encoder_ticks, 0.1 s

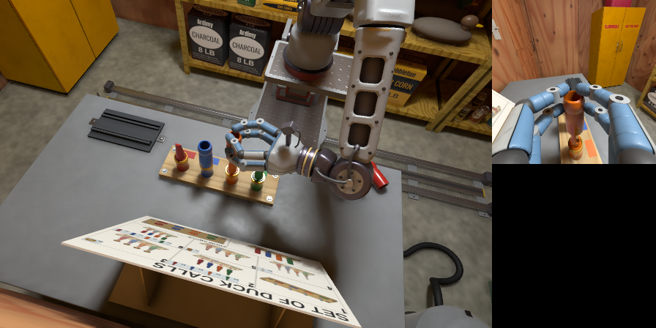R joints -12 42 98 -65 97 -126, 809 -118 1060, -20 -96 -18, -98 20 -1, 8, tips 19 -14 144, 18 10 143, -18 22 147, -18 -23 147. Torso joints 399. Camera 1188 -26 1583, -52 -8 -85, -26 96 6
1908,2525,3164,1309,3150,617,8,19,-14,144,18,10,143,-18,22,147,-18,-23,147,399

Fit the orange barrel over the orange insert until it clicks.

1908,2533,3164,1309,3147,625,8,19,-14,144,18,9,143,-18,9,143,-18,-10,143,399
